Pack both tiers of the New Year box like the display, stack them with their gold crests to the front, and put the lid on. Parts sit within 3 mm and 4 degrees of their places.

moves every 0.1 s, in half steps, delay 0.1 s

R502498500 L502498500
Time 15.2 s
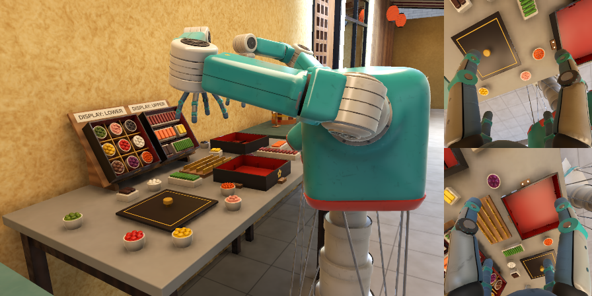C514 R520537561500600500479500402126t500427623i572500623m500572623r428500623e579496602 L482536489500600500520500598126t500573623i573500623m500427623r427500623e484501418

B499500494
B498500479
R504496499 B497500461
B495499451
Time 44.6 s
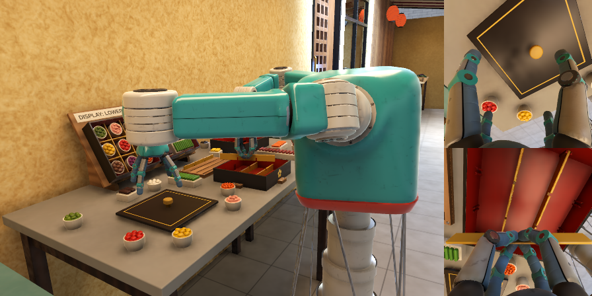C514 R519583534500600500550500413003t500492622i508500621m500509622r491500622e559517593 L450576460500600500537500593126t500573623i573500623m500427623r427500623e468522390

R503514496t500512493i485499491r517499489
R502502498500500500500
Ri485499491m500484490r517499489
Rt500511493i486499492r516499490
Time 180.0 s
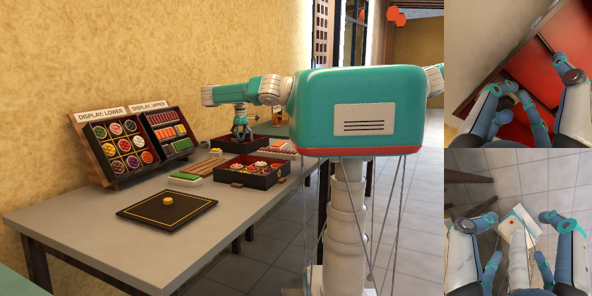C514 R686577625500600500505500400079t500453623i547500623m500546623r454500623e749514591 L520595672500600500578500437075t500569623i508500623m500481591r492500623e485532608

L500496500
L498496500
L498498500
hold
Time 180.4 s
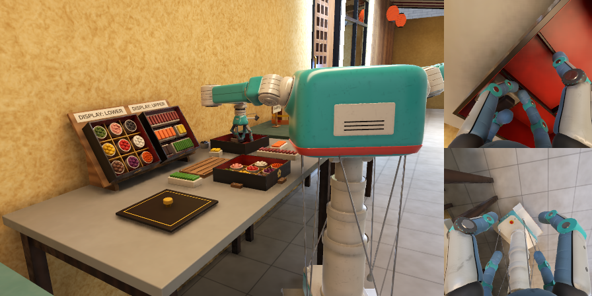C514 R686577625500600500505500400079t500453623i547500623m500546623r454500623e749514591 L520595672500600500578500437075t500569623i508500623m500481591r492500623e485532608

hold
hold
R498496491 L505486497
R496496481 L507472495
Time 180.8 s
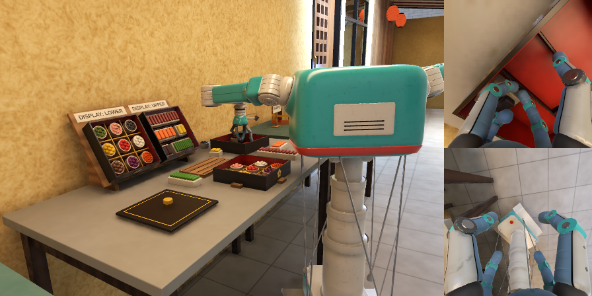C514 R686577624500600500505500400079t500453623i547500623m500546623r454500623e749514591 L520595672500600500578500437075t500569623i508500623m500481591r492500623e485532608

R496494471 L503460495
R493494464 L501452496
R493498472 L503452496
R497502485 L504458493
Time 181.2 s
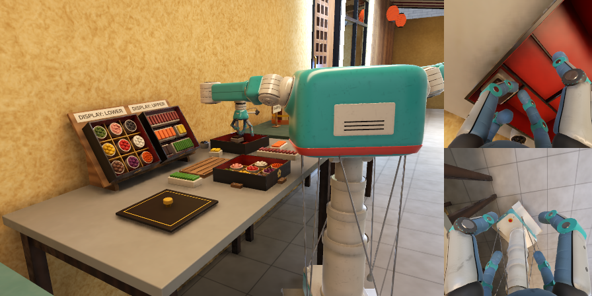C514 R685576618500600500505500400079t500453623i547500623m500546623r454500623e750513589 L520586671500600500578500437075t500569623i508500623m500481591r492500623e485529608

R499502494 L510472484
L513488476
L513498476
L512502482
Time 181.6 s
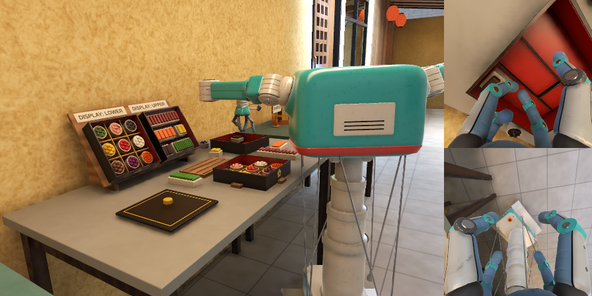C514 R685577617500600500505500400079t500453623i547500623m500546623r454500623e750513589 L522582667500600500578500437075t500569623i508500623m500481591r492500623e483526606

L506500489
hold
hold
hold
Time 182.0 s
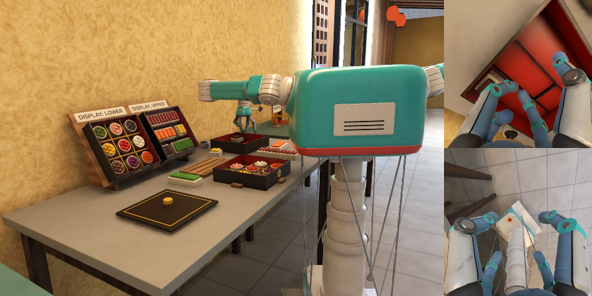C514 R685577617500600500505500400079t500453623i547500623m500546623r454500623e750513589 L524582665500600500578500437075t500569623i508500623m500481591r492500623e483526606

B500500504
B500500515
B500500530
R498496498 L497496495 B500501545
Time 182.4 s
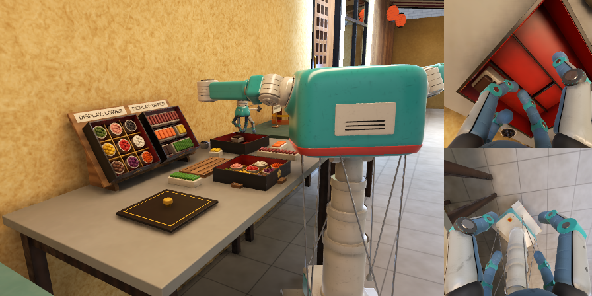C514 R683577619500600500508500400079t500453623i547500623m500546623r454500623e750513591 L521582663500600500580500440075t500569623i508500623m500481591r492500623e482526603

R498498502 L496498497 B500502556
B500504564
L498498500500498500500 B500506568
B500508567
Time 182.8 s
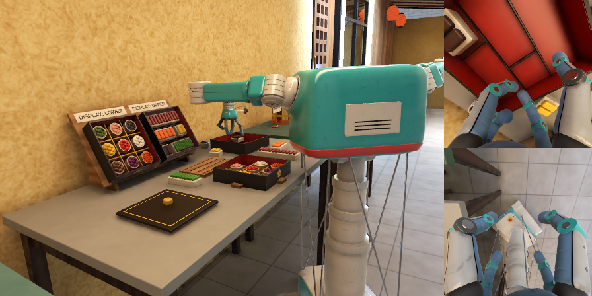C514 R670577631500600500525500403079t500453623i547500623m500546623r454500623e741514613 L502582645500600500589500455075t500569623i508500623m500481591r492500623e475526581

B500510562
B500513553
B501515541
L502498502 B501516526
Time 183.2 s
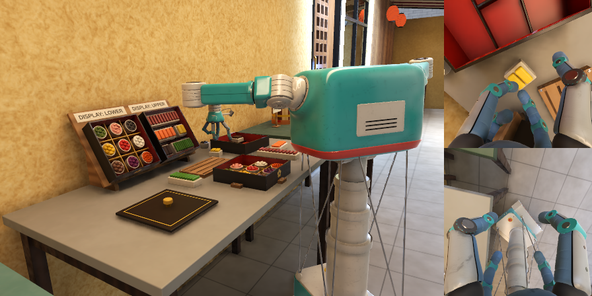C514 R654577640500600500542500409079t500453623i547500623m500546623r454500623e727514636 L487582623500600500596500472075t500569623i508500623m500481591r492500623e472526555

R500498500 B500518508
hold
R503496495 L503496496
L500498500500502500500
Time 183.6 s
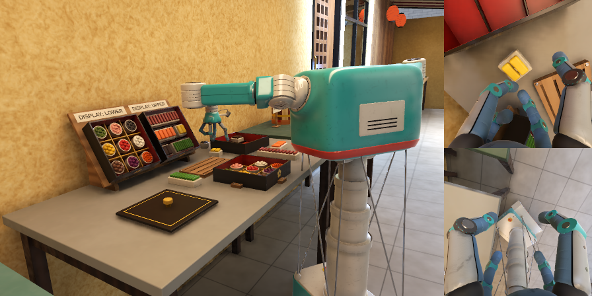C514 R651577642500600500545500411079t500453623i547500623m500546623r454500623e723514643 L485582620500600500597500475075t500569623i508500623m500481591r492500623e472526549

hold
hold
hold
L502486498 B500500500
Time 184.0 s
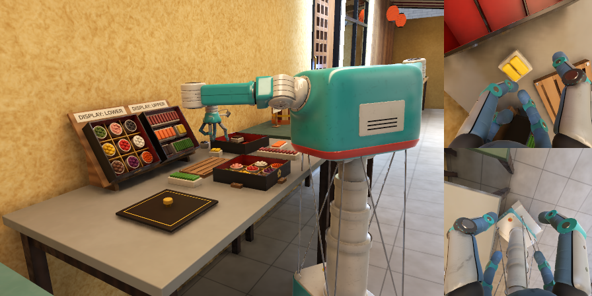C514 R651577642500600500545500411079t500453623i547500623m500546623r454500623e723514642 L485583620500600500597500474075t500569623i508500623m500481591r492500623e472526549

L507476497500496500500
L519470496500490500500
L535468491500484500500
L535478491500482500500
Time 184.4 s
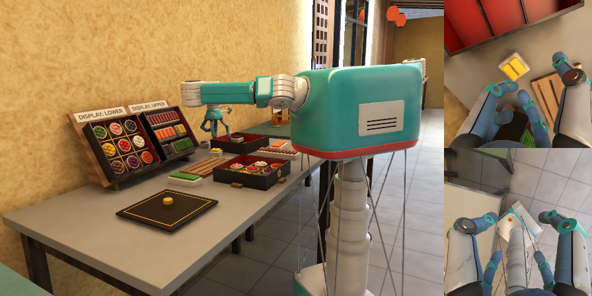C514 R651577642500600499545500411079t500453623i547500623m500546623r454500623e723514643 L488578620500600500598500479075t500569623i508500623m500481591r492500623e471525549

L534492493500482500500
L547498489500476500500
L566498485500466500500
L590496482500454500500
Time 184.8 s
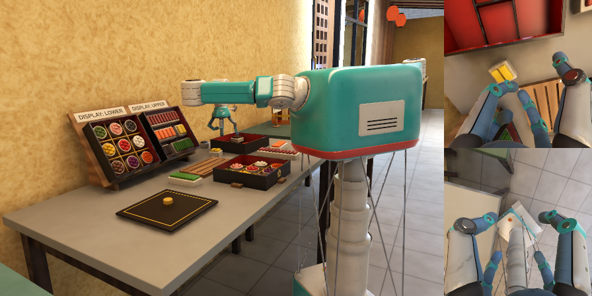C514 R651577642500600499545500411079t500453623i547500623m500546623r454500623e723514642 L497576618500600500600500497075t500569623i508500623m500481591r492500623e472524550

L604498479500444500500
L613498476500440500500
L615498475500438498500
L618496473500436498500
